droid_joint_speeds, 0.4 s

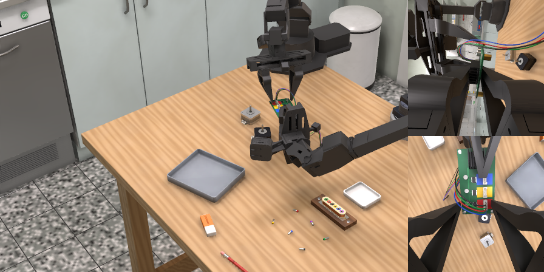R joints 52 12 87 6 66 153, 337 -87 989, 9 27 -96, 97 -24 2, 45. L joints 42 36 90 107 67 -38, 364 -39 984, -23 -97 0, -2 1 -100, 10. Camera 1062 1082 1907, -32 -73 -60, -90 44 -5

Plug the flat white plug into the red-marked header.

[0.00, 0.00, 0.00, 0.00, 0.00, 0.00, 0.00, 0.00, 0.00, 0.00, 0.00, 0.00, 0.00, 0.99]
